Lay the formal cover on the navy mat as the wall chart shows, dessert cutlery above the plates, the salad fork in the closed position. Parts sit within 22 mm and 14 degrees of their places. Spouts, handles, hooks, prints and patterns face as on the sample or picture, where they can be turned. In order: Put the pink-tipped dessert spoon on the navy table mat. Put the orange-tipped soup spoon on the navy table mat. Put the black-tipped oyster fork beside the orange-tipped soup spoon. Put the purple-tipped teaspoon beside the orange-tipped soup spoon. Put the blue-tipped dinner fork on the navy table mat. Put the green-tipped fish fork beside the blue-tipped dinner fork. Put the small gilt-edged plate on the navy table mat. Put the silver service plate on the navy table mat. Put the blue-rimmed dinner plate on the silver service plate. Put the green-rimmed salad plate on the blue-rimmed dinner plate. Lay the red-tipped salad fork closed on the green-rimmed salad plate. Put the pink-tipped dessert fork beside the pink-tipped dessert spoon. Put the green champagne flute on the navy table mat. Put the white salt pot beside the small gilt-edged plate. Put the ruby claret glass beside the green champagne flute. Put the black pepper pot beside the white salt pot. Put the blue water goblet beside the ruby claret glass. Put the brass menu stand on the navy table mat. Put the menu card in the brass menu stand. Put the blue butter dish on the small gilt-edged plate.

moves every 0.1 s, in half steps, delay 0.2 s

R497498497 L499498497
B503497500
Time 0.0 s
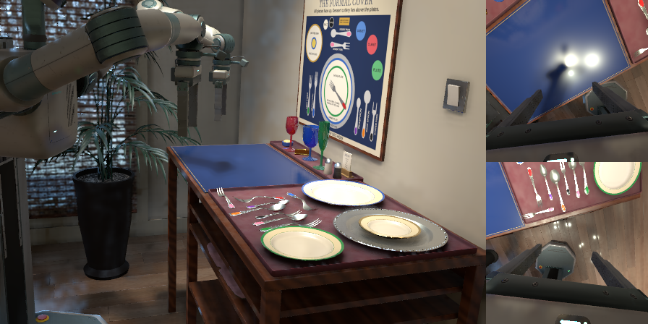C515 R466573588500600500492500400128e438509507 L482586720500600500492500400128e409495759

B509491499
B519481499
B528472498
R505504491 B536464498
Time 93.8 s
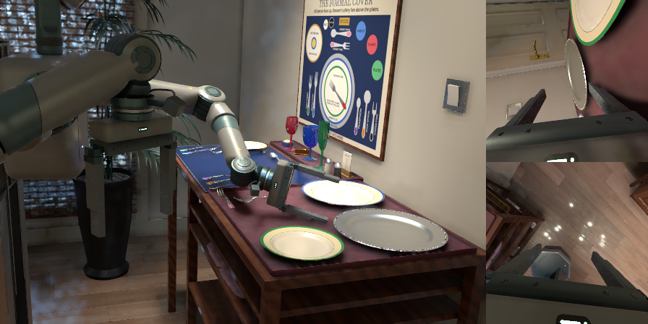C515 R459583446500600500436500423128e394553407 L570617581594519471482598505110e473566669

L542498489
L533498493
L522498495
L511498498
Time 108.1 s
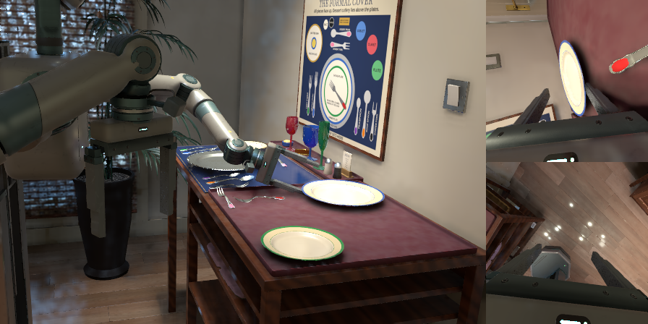C515 R459583446500600500436500423128e394553407 L563620645595528488472596504091e449560708

hold
hold
hold
L499496502500500500460
L499496502500500500460
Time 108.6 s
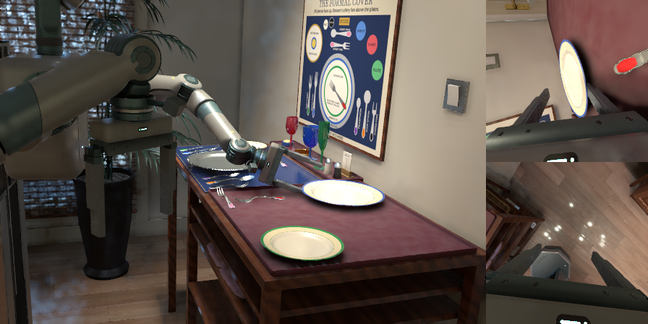C515 R459583446500600500436500423128e394553407 L564620645595528488472596504091e450560707

L499496502500500500460
L499498502500500500460
L499496502498500499460
hold
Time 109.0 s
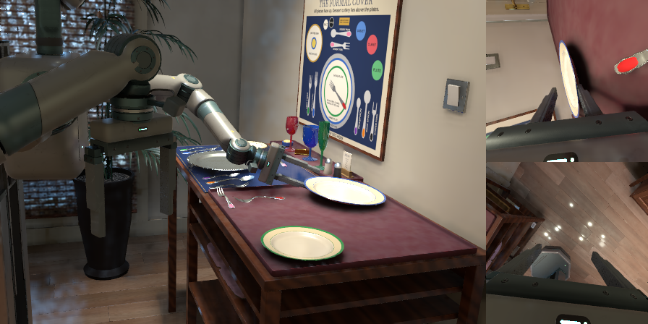C515 R459583446500600500436500423128e394553407 L565620645595529488472596504026e450560707

hold
L497492501
hold
hold
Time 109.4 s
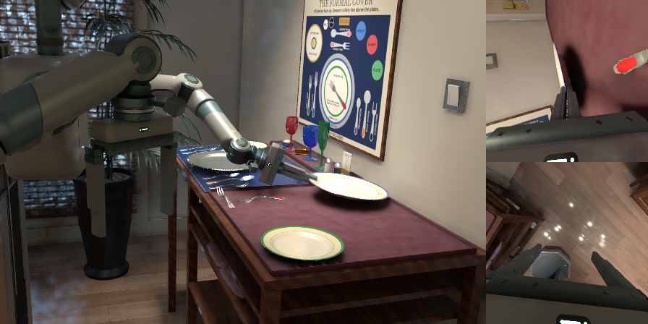C515 R459583446500600500436500424128e394553407 L565621645595530488470595503003e450559707

hold
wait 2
L497490501
hold
hold
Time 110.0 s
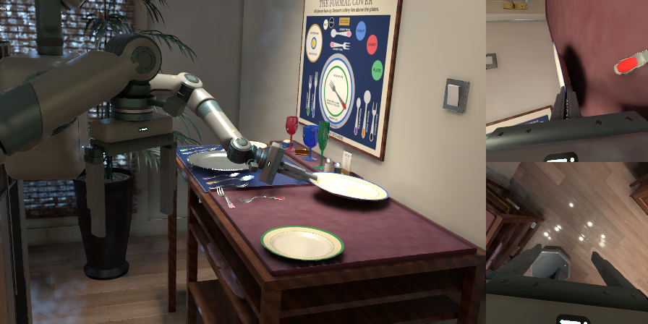C515 R459583446500600500436500424128e394553407 L565621645595531488470595503003e450559707

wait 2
L497484501
L496474502
L490458508
L479446518
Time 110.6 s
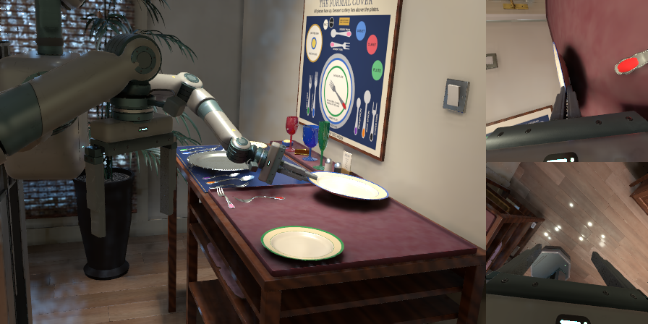C515 R459583446500600500436500423128e394553407 L565620644594531488470595503003e450558708

L455438538500498493500e461464539
L431442556e440470554
L410452575499494494500
L398464587498492496500
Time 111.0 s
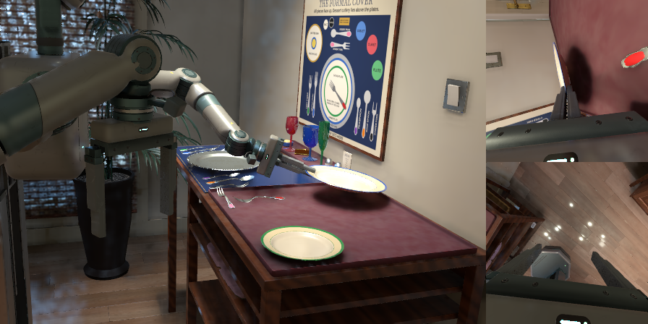C515 R459583446500600500436500423128e394553407 L561613648595530489470595504003e445552713

L392472592499490497500
L390478596499488497500e388496569
L388484595499486497500e384500564
L387488596499486497500e382504556
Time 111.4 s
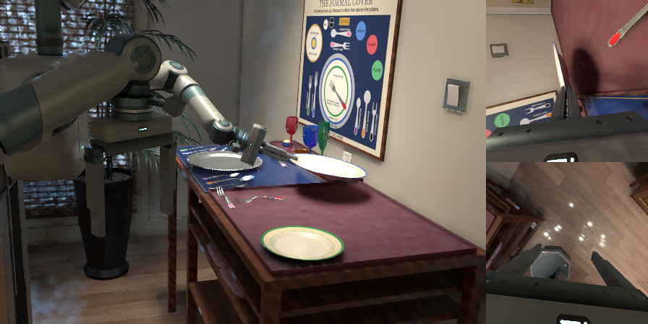C515 R459583446500600500436500424128e394553407 L545607661595531493469595502003e428549725

L387490596500486496500e373504555
L386492598500486496500
L386494598499486497500
L387496596499486497500
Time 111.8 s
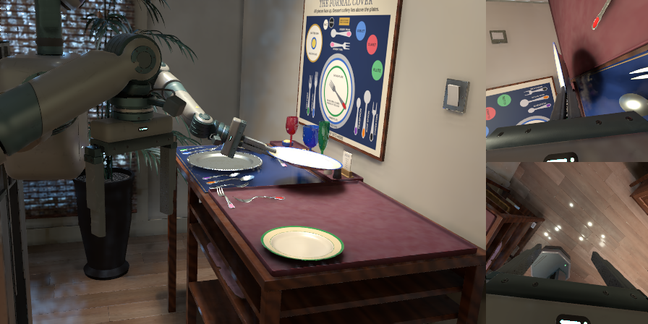C515 R459583446500600500436500423128e394553407 L528606676595532500468595500003e409548734

L385498595499484497500
L385498595501484498500
L385500595501484498500
L387500596501486498500
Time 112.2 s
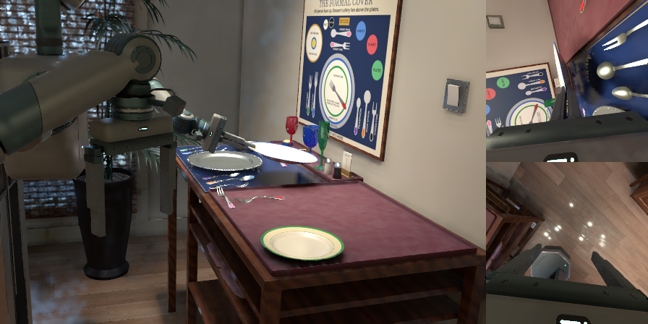C515 R459583446500600500436500423128e394553407 L510606692594533507467594497003e385550739

L387502596500486496500
L387504596499484497500
L386508594501486498500
L389512593501486498500
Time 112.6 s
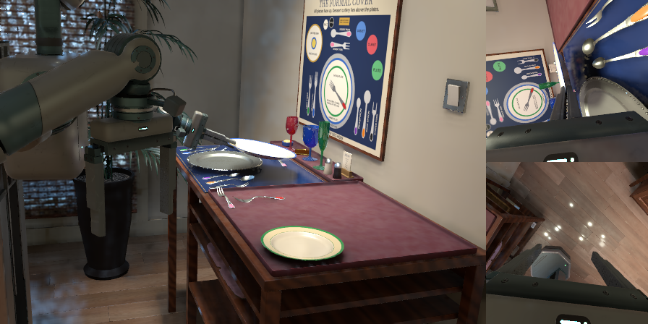C515 R459583446500600500436500423128e394553407 L492608707593534514466594494003e360552738

L392520588502488497500
L400526583
L417534568502494497500
L436538552e434516473
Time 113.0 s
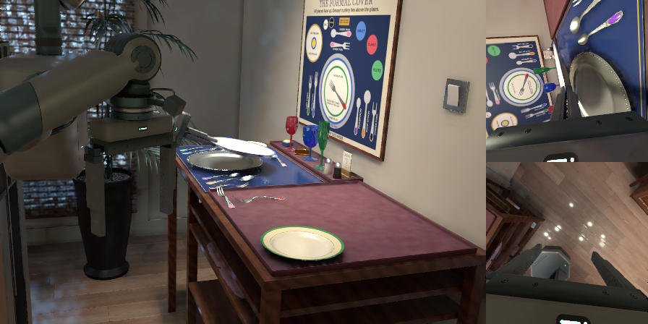C515 R459583446500600500436500424128e394553407 L475611721591535520466594492003e338552733

L459538531502496497500e466524483
L479536515e488526493
L490526505500498496500
L497518501
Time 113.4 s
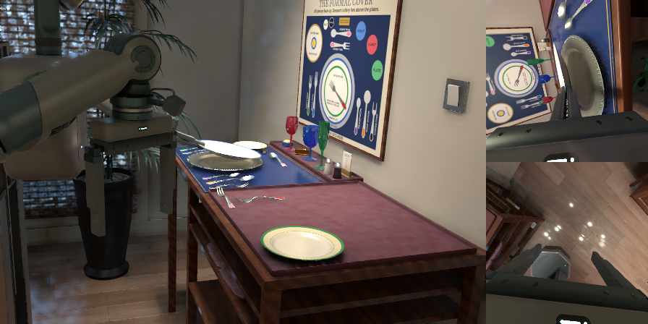C515 R459583446500600500436500424128e394553407 L465617730591535522466594492003e331554730

hold
hold
hold
hold
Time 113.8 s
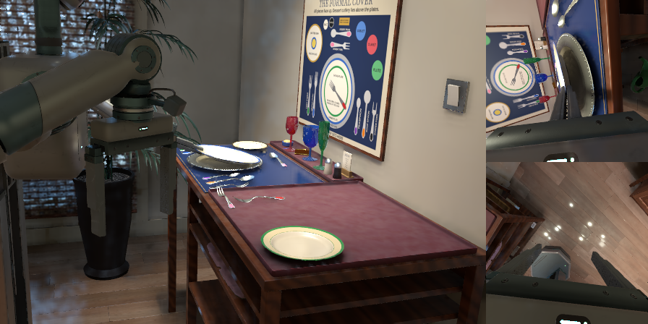C515 R459583446500600500436500423128e394553407 L465621730591535523466594491003e331556730

hold
hold
hold
L499494497
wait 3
L498496499500500500540
